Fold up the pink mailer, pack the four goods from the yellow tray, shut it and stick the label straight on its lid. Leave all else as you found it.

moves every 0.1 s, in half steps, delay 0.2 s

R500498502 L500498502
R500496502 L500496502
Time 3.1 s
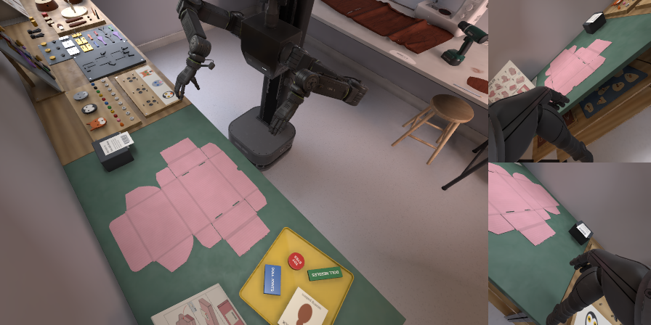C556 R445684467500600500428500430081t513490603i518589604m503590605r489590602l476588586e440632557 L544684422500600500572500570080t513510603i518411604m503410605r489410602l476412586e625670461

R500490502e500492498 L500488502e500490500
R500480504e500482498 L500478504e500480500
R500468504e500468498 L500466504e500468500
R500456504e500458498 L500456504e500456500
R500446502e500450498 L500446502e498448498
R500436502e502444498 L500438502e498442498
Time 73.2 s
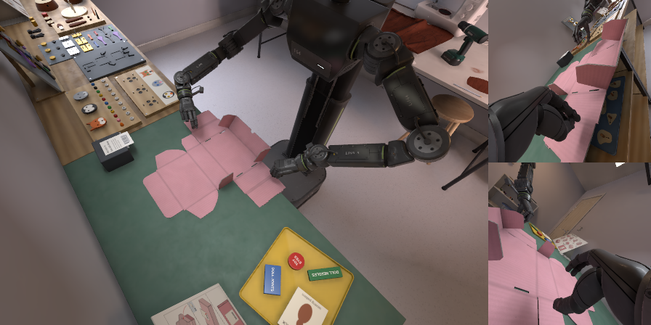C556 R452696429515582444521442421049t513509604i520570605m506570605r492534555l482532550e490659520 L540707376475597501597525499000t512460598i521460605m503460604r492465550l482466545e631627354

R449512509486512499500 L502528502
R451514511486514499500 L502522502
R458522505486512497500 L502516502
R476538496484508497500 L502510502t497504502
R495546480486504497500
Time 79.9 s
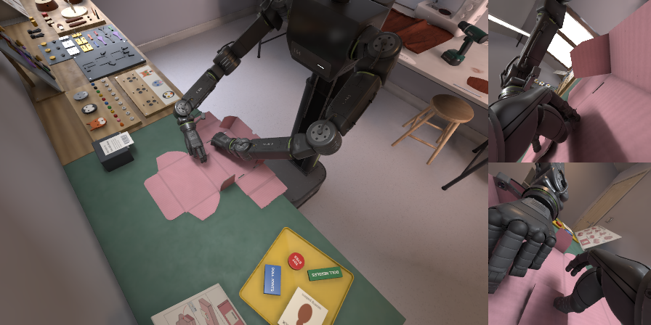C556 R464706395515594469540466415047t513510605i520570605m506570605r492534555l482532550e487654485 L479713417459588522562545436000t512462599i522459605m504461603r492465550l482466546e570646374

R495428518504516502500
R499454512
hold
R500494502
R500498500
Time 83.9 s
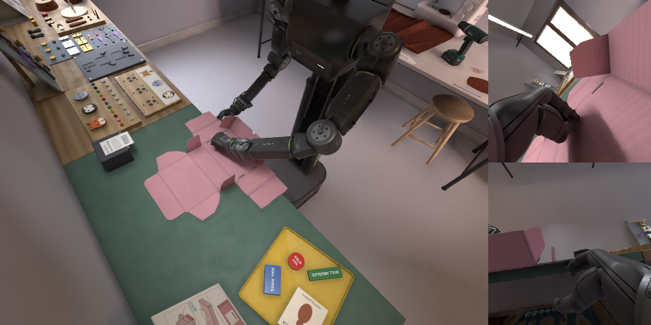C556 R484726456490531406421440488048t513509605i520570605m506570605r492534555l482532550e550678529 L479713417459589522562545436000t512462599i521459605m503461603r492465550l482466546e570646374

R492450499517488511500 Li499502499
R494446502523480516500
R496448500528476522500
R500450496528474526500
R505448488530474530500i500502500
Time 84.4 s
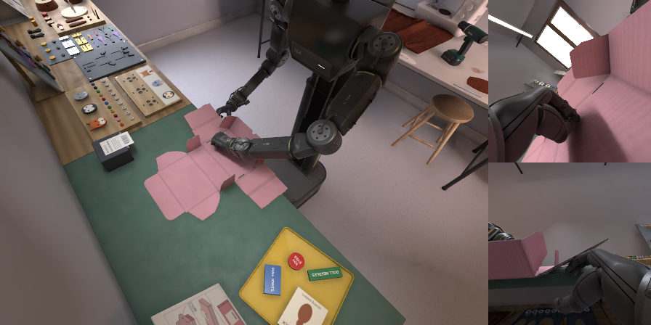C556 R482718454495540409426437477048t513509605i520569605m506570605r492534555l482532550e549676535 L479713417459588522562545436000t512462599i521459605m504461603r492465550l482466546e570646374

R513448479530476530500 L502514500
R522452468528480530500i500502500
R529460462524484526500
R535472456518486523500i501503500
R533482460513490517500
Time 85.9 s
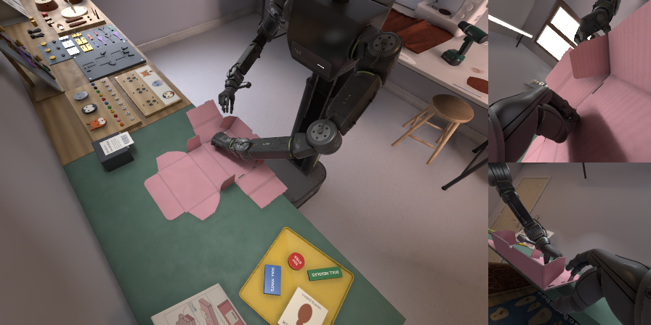C556 R490701461501570429466434433049t513509605i521571605m506570605r492534555l482532550e532655563 L479713417459588522562545436000t512462599i521459605m504461603r492465550l482466546e570646374

R490456507525468514500e395412523
R490458505525470514500e399410513 Lt495504500m499499500
R494470502517478511500e430436505
R496482500e462464501 Lm500499501
Re486488499 Lm500499501
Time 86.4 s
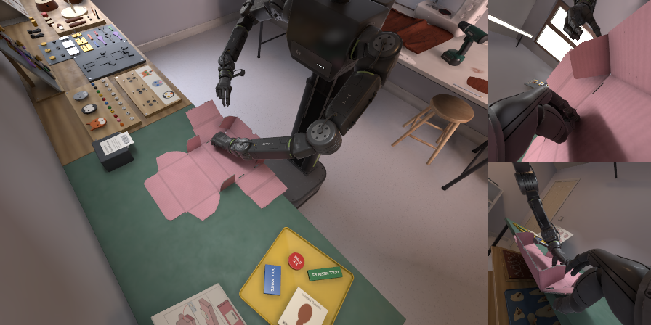C556 R488693463507582443489444418049t513509605i520570605m506570605r492534555l482532550e511638567 L479713417459589522562545436000t512462598i521459605m503461603r492465550l482466546e570646374

hold
hold
hold
R484494465498484504500t500504499i500495500m500495500 Lt495503502
R465488430499470510500e430522443
R445484403501460516500t500504500i500495500m500495500
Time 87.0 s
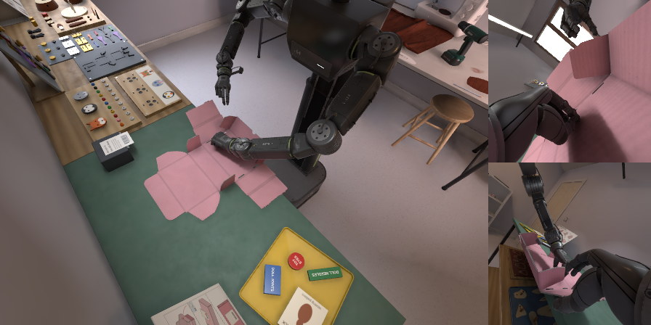C556 R488692463508583444491445417048t513509605i520570605m506570605r492534555l482532550e508636566 L479713417459589522562545436000t512462598i521459605m503461603r492465550l482466546e570646374

R435488396505458518500t500502500i500499500m500499500
R431496398513458519500t500512499i499494499m500495499r500500499l500501499
R427502401519460521500t499500500i500499500m499500500r500499500l500501500
R427506405526462522500t500510498i500494499m500494499r500500499l500500499
R430506407528466522500t500496500i500501500m500501500r500500501l500500501
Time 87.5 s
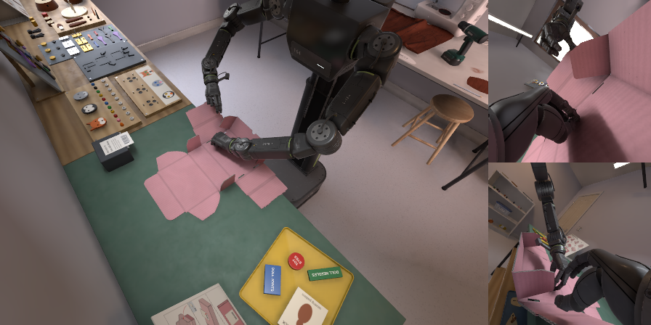C556 R476690443514585450520448417032t513518604i520562605m505563605r492534555l482533549e490644545 L479713417459589522562545436000t512462599i521459605m503461603r492465550l482466546e570646374

R432504410532468522500
R436502412534472524500t500495501m500502501
R442498416534472524500
R446496417534474526500
R453492421536476526500
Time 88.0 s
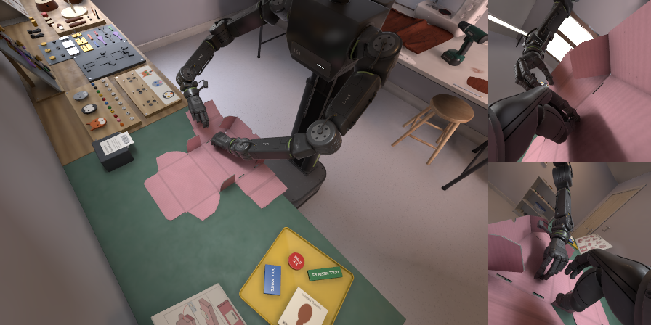C556 R462692425510595472548470417035t513516604i520563605m505563605r492534556l482533550e478645516 L479713417459589522562545436000t512462599i521459605m503461603r492465550l482466546e570646374

R459492429536478524500 Lm501500500
R470508448527484518500
R482530469
R493550488506496506500
R498556498 Lm499500500
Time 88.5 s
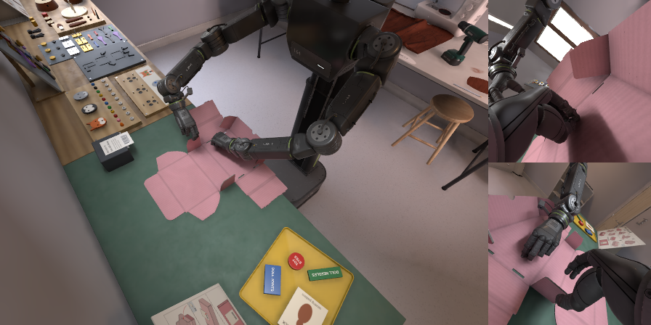C556 R453692412499600494563496422035t513516604i520563605m505563605r492534556l482533550e475638493 L479713417459588522562545436000t512462599i521459605m504461603r492465550l482466546e570646374

R500544502
hold
hold
hold
hold
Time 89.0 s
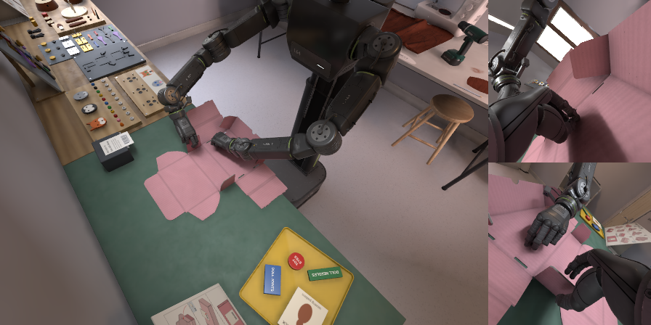C556 R452701410497600497564500423035t513516604i520563605m505563605r492534556l482533550e478640487 L479713417459588522562545436000t512462599i521459605m503461603r492465550l482466546e570646374

Rt500504500i500498500m500497500
Rt500506500i500496500m500495500
Rm500495500
Rt500505500i500496500m500495500
Rt500504500i500496500m500495500 Lt495503501
Rt500504500m500495500 Lm501500500
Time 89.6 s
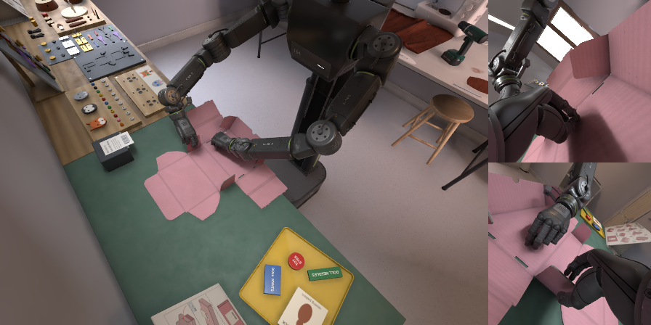C556 R452701410496600497564500423026t513520604i520560605m505559605r492534556l482533550e478640487 L479713417459588522562545436000t512462599i521459605m503461603r492465550l482466546e570646374

Rt500504500i500496500m500495500
Rt500504500i500496500m500495500
Rt500504500m500495500
Rt500504500i500496500m500495500
Rt500504500i500496500m500494500
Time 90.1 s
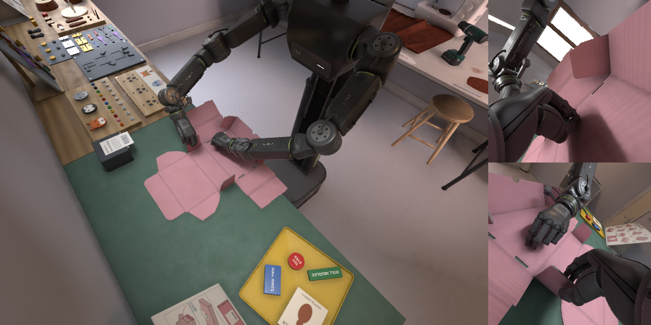C556 R452701411496600497564500423013t513527605i520553605m505550605r492534556l482533550e478640487 L479713417459588522562545436000t512462599i521459605m504461603r492465550l482466546e570646374

Rt500505500i500496500m500494500
Rt500505500i500496500
Rt500500499i500496500m500499499
Rt500500499i500496500
Ri500496500
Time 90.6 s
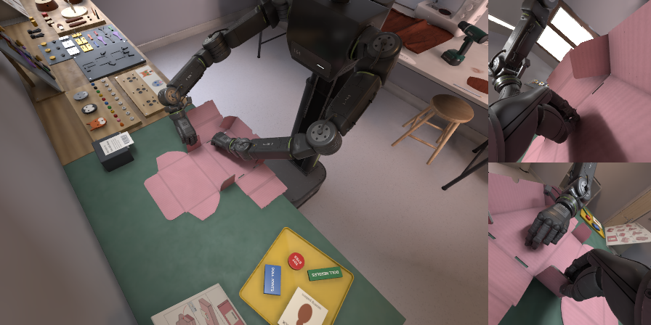C556 R452701410496600497564500423002t513531605i520548605m506544606r492534556l482533550e478640487 L479713417459588522562545436000t512463599i521459605m504461603r492465550l482466546e570646374

R502500500 Lm499500500
Rt501512496i499496498m499494497r500500499l500500499
Rt502523491i498492496m499489495r500500497l500500498
Rt504529486i497489494m499486492
R502498502t504526486l501500498
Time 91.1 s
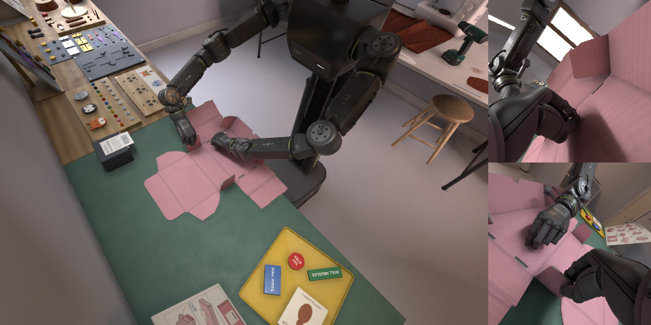C556 R452701410496600497564500423000t513532604i520544605m505543605r492534555l482533550e478641487 L479713417459588522562545436000t512462599i521459605m503461603r492465550l482466546e570646374

R515486513498500502500t503526487i497488494m498485492r500500498l501500498
R528476524496500504500m499485491r500500498
R543472537494500506500i500487494r500500498l500500498
R551476543494500506500
R557486548493500509500t505527486r500500498l500500498
